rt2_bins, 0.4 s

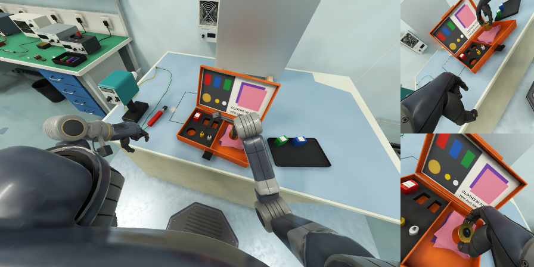R 498 -34 112, 6 5 -100, 99 -15 5, 42, tips 15 17 124, 24 74 125, 6 75 125, -10 42 56, -22 42 50. L 298 339 142, 0 0 -100, -90 43 0, 33, tips 15 -14 124, 15 -80 126, 7 -44 74, -10 -40 66, -22 -39 59. Base. Camera 101 21 616, 55 16 -82, 28 -96 0

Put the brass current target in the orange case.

0 128 203 127 132 125 128 182 128 128 128 128 128 128 128 128 128 128 128 128 128 128 128 128 128 128 128 128 128 165 128 128 128 128 128 128 128 128 128 128 128 128 128 128 128 128 128 128
